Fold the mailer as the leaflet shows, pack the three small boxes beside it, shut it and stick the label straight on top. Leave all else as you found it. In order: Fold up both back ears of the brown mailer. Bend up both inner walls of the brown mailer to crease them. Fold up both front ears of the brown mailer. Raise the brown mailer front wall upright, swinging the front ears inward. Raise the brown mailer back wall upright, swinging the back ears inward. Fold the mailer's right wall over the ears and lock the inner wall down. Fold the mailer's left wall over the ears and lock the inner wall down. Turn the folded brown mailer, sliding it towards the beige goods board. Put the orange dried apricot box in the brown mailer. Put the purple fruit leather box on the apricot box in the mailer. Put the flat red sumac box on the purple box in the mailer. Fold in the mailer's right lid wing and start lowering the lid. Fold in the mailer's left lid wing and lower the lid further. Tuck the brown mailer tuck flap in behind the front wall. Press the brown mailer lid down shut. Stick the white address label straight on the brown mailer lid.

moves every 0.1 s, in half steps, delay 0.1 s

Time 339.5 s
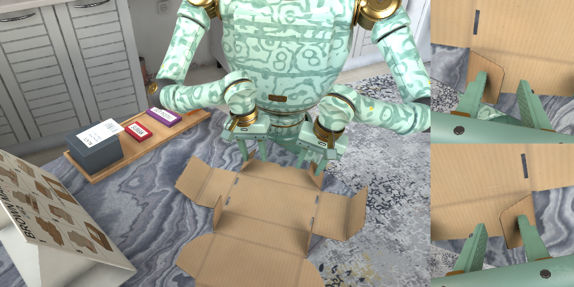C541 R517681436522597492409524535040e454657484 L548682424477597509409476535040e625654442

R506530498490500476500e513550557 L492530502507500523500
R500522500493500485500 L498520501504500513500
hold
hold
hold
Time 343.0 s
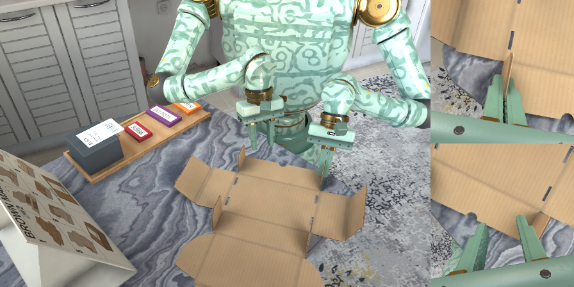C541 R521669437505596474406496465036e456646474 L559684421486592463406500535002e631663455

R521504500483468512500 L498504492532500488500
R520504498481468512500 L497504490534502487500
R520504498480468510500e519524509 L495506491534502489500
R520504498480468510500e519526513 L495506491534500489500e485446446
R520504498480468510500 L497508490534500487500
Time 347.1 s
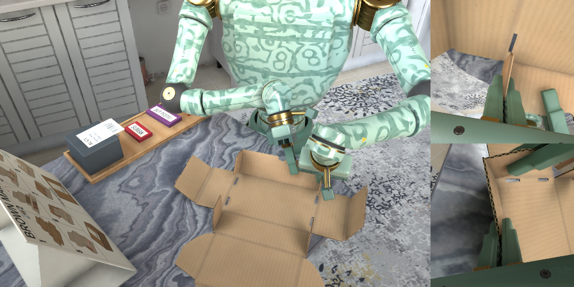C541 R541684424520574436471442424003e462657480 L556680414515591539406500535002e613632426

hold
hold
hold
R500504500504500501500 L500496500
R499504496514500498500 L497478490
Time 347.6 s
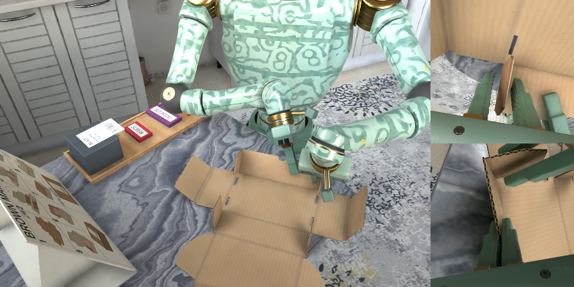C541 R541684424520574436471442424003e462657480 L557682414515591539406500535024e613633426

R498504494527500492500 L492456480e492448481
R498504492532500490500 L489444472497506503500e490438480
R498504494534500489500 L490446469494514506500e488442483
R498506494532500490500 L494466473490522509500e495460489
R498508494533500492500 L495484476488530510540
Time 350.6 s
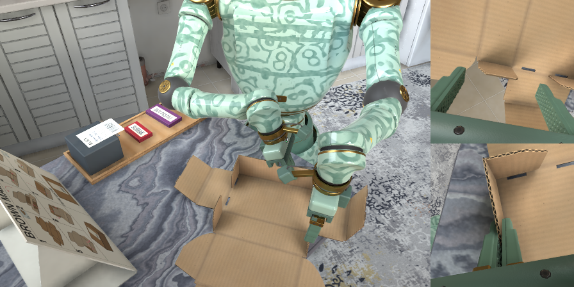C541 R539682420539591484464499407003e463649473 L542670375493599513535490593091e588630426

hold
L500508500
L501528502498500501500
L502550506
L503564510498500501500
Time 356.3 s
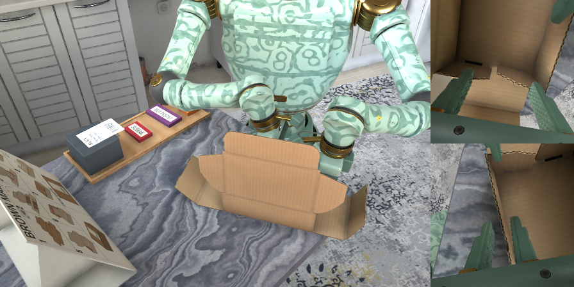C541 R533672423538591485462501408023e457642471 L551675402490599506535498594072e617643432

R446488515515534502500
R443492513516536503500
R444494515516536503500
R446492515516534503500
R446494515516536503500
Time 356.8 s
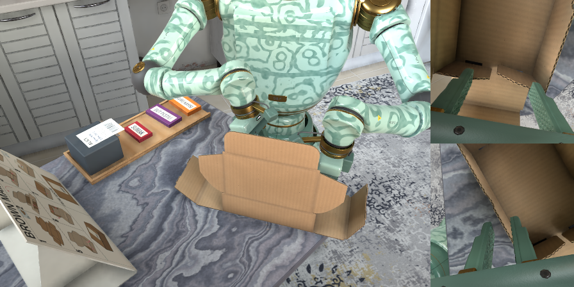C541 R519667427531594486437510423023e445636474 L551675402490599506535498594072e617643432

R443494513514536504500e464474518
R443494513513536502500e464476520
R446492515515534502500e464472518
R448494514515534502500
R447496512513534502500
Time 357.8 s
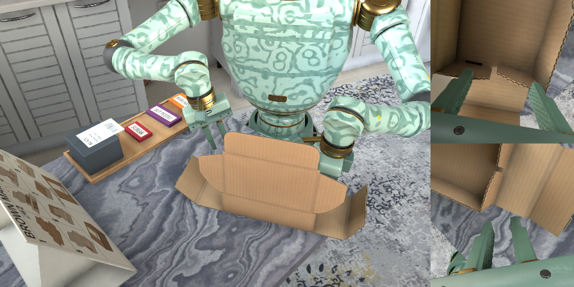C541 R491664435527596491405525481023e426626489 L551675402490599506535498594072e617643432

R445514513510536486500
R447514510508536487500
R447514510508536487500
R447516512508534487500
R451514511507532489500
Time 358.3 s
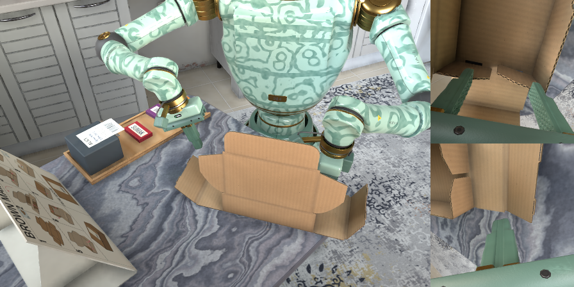C541 R477667438535593488408537513000e417627503 L551675402490599506535498594072e617643432

R463510507506524492500
R478508505505514494500
R490504501501506497500
hold
hold
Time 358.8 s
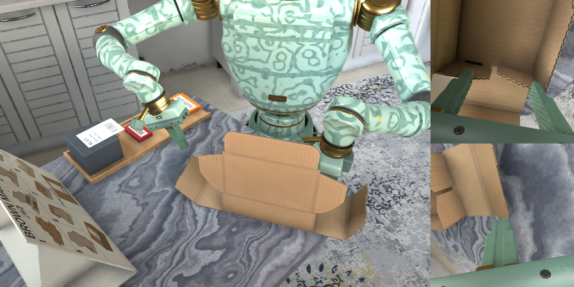C541 R469669440540591485415542531000e414626512 L551675402490599506535498594072e617643432

R488522483499500496500
R475542466498498492500
R469550460497498490500
R472552458497498490500
R481568453
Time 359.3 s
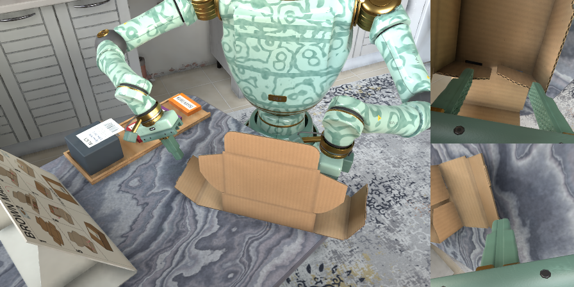C541 R464675435544589484417546530000e415629511 L551675402490599506535498594072e617643432

R497576451498500494500
R527544452495500491500
R547496456491502486500
R549472470488504483500
R538474482484508482510
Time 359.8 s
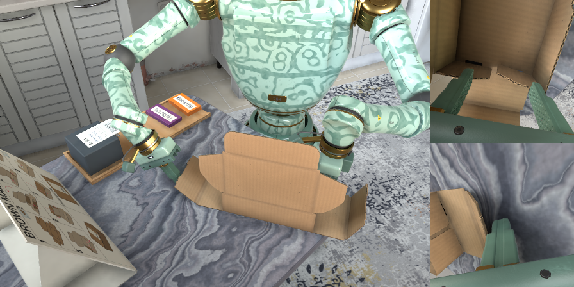C541 R467685423551584481421555528000e422637503 L551675402490599506535498594072e617643432

R534494487481512485508
R534506489477514488522
R531500490476516491500
R529484491474520489519e498520540
R532476490473522487500
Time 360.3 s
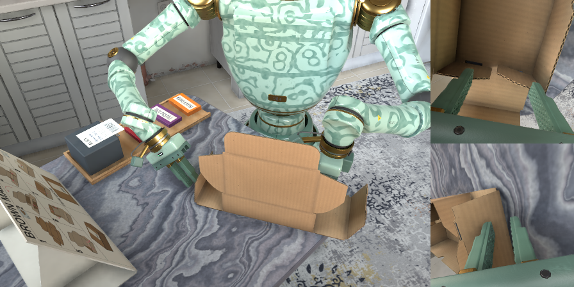C541 R475682419557573462431568525022e421642509 L551675402490599506535498594072e617643432

R541476489476522489511
R548482485477520494500
R552486486480520502506
R550486486485518513500
R548482487491518524503
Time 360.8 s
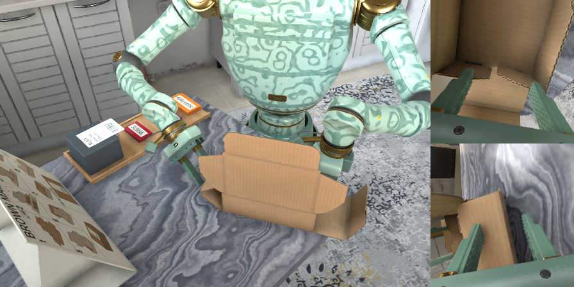C541 R485676416551559437439576522050e424648514 L551675402490599506535498594072e617643432

R543482484494516529500
R543484484495514531500
R541492485502508533500
R540500486506504532500
R526504490507500521500
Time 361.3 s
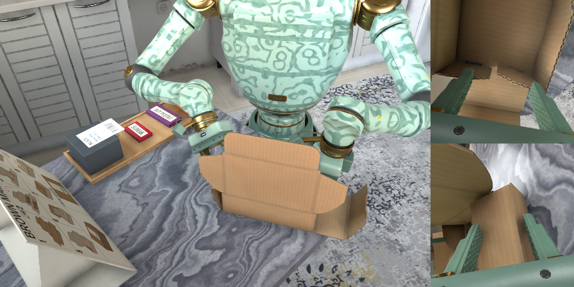C541 R496672412528565429425561527054e433654503 L551675402490599505535498594072e617643432

R511506495502500508497
hold
hold
hold
hold
R506518498507500517505
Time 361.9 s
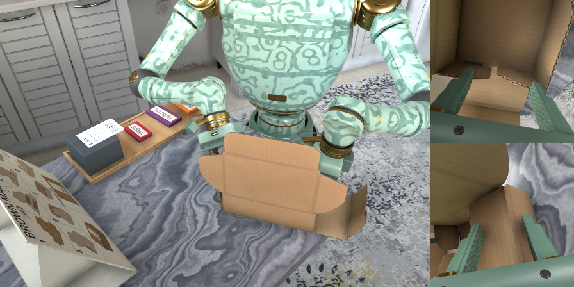C541 R499672411521569431420553529051e437654497 L551675402490599505535498594072e617643432

R509532495512500532500
R509538495514500538497
R502538499512500540500
R492536502514500540500
R485534505514500540505
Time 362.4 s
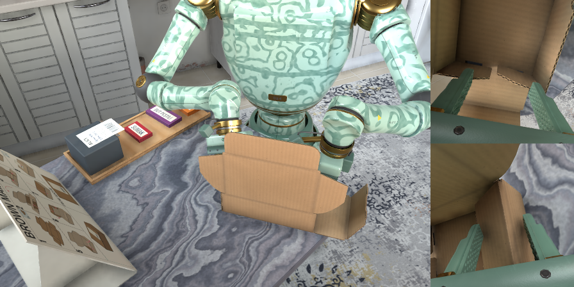C541 R500679411503578438410530532053e444654489 L551675402490599505535498594072e617643432

R477532507513500534500e516492476
R475528508508500527511
R477528507505500517500
R483526505503500510508
R490530503
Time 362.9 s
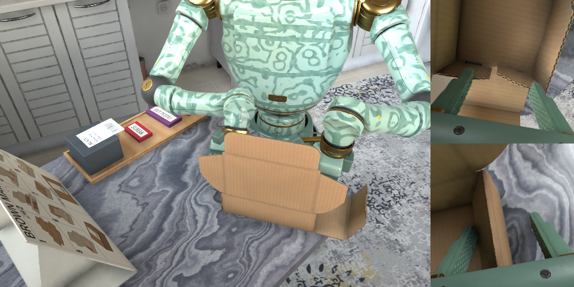C541 R496685412482582445406502534069e448654485 L551675402490599505535498594072e617643432

R497532499501500502488
R501530497
R503526495499500503473
R503522495 L500514500
R500516494493502504461
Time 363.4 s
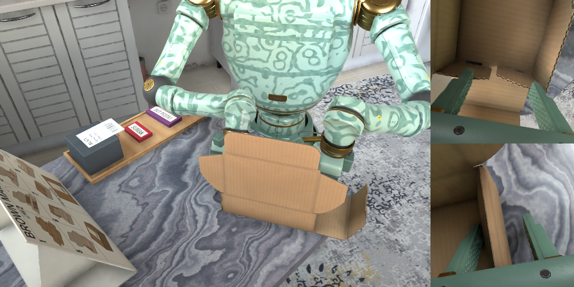C541 R496686413482584448406501533039e450654484 L551675402490599505535498594072e617643432

R500514494
R499512496
R499512496494500502500
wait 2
R499516496494500502510
R499522496494500502509
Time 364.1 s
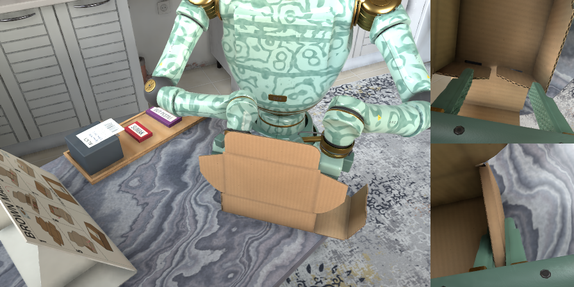C541 R496687413481584448406500534008e450654484 L551675402490599506535498594072e617643432

R499528496
R499532496
R497532497
hold
hold
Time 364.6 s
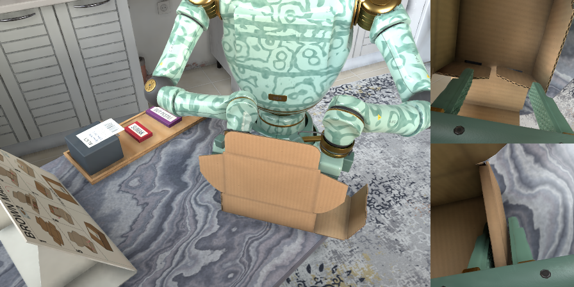C541 R497687413482583448406500533017e450654484 L551675402490599505535498594072e617643432

hold
hold
R496532495493500504483
R496534495
R496538495
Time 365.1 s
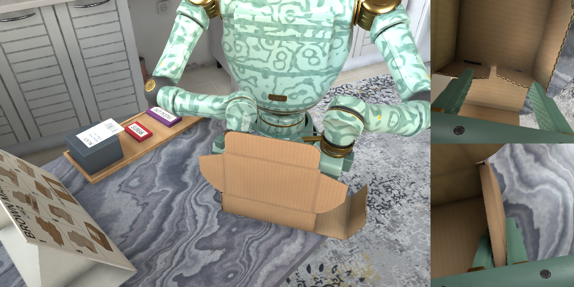C541 R497687413482584449406500533010e450654484 L552675402490599505535498594072e617643432

hold
R498540494492500502500
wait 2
R496514495
R496492495492500502510e492494500
hold
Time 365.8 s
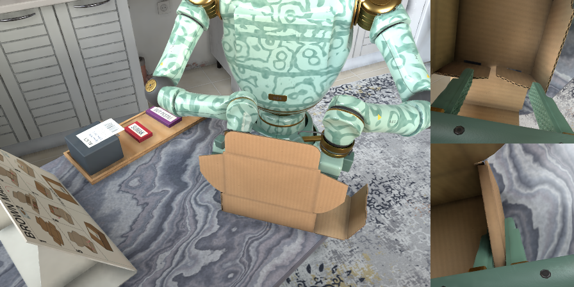C541 R496687413481584449406499534009e451655484 L552675402490599506535498594072e617643432

R499500496492500500506
R499510498
R502512499498500501480
R502512499
R500514500
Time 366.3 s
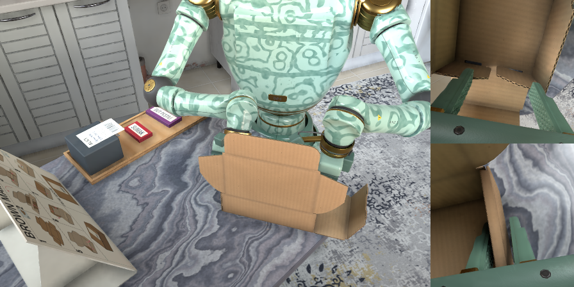C541 R496686412480582447406500534011e450654484 L551675402490599506535498594072e617643432

hold
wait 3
R500520500498500501510
R500524500498500501509
R500530500
R500532500
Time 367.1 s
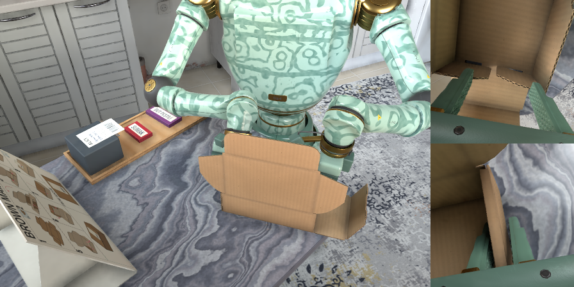C541 R496686412481583447406500534018e450654484 L551675402490599505535498594072e617643432

R499532498
hold
hold
hold
hold
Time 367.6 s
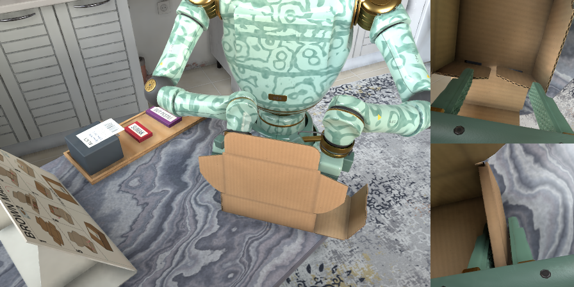C541 R497687412482584448406500534018e450654484 L551675402490599505535498594072e617643432

R497532497
R497536497
R497538497
R497542497
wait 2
R497540497
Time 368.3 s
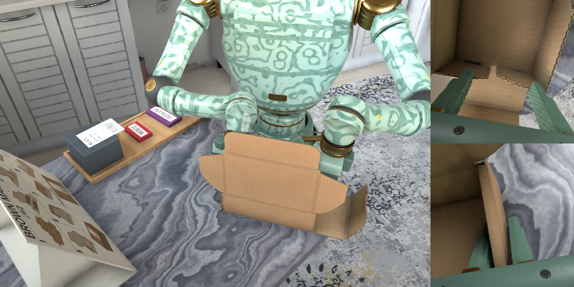C541 R497688412482584449406500534018e451654484 L552675402490599505535498594072e617643432

hold
R497540497491500505492
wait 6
R496542495
hold
hold
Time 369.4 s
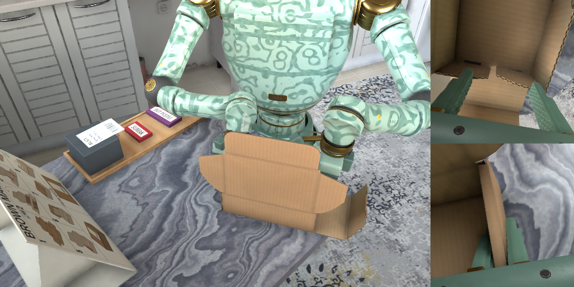C541 R497688413483585450406500533011e451654484 L552675402490599505535498594072e617643432

R496542495489502505496
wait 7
R494542495490500507510
R493542498493500511503
R491542499494500514500
R491540497492502515500
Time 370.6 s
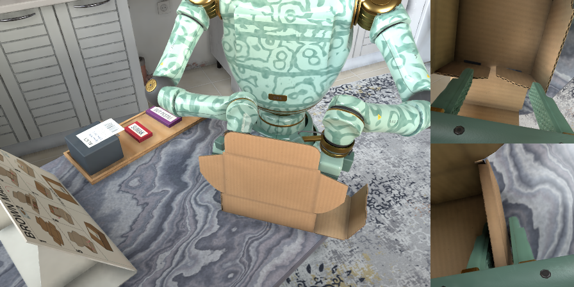C541 R496688413481585451406498533014e451654484 L552675402490599506535498594072e617643432

R491540497492502515500
R489540497493502517500
hold
hold
R489534497492506513500
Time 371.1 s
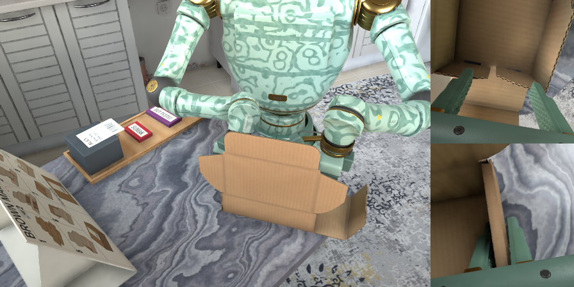C541 R496688413479585451405494531015e452654483 L552675402490599506535498594072e617643432

R489528497492506515500
R489520497492506515500
R487514498492506515500
R489514497492506515500
Re504500499
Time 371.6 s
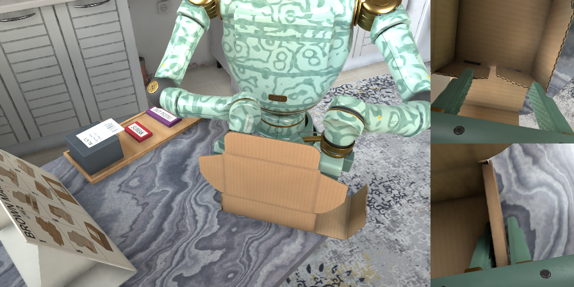C541 R496687413476584452405491531015e452654483 L552675402490599506535498594072e617643432

hold
hold
R491522499
R491528499
R491534499
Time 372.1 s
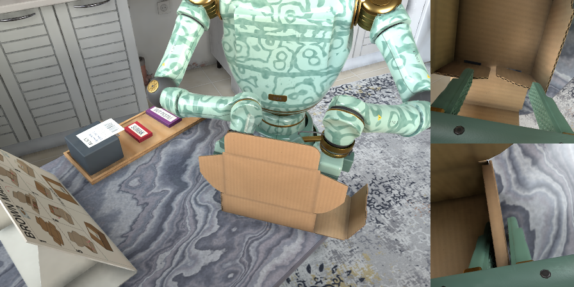C541 R496687413475584452406490531015e453654482 L552675402490599506535498594072e617643432

R491538499
hold
hold
hold
R497524497488504495503 L501498497500498500500
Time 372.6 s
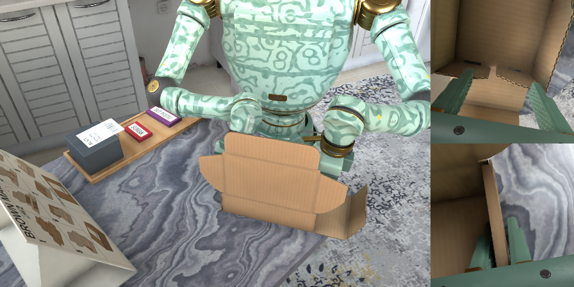C541 R496688413475584452406490531015e453654482 L552675402490599506535498594072e617643432

R501512496485504486500 L504482499500496500500
R501510496486504490500 L509472501503486501500
L515470502505476503500
L522482497507468502500
L526494496508464504500
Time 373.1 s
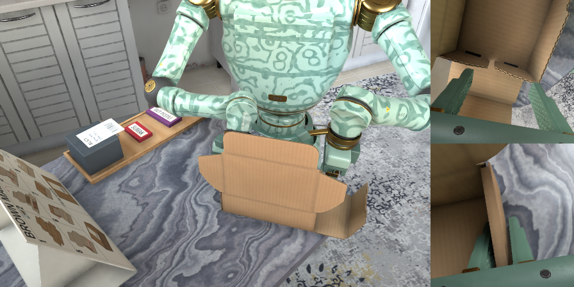C541 R496687412481583448406499533018e450654484 L554669402489599506523496597072e620639430

L526498496508462504500
L526500496508462504500e530492508
L525500494509460503500e528494508
R497516499 L526500496509462503500
L528498496509462501500
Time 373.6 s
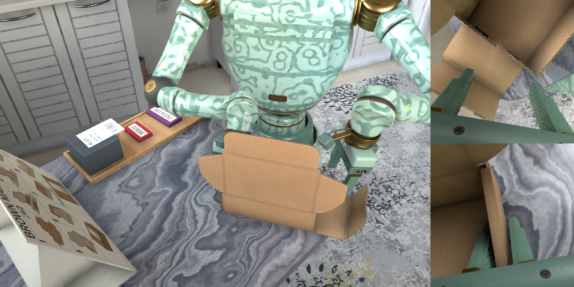C541 R496687412481583448406499534018e450654484 L561667401483598508489490599072e628637432

L526500496507462502500
L526500496508462504500
L526500496509464503500
L527502494509464503500
R497516499496500499500 L527504494512462505500
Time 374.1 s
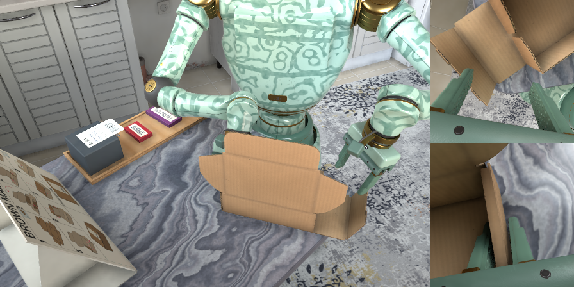C541 R496687412481583448406499534018e450654484 L568666400478597509457482588072e637634435

L531508492514462506500
L533510492516464505460
L533512492516464505460e526500517
L534512494516464505460
L534512494516464505461
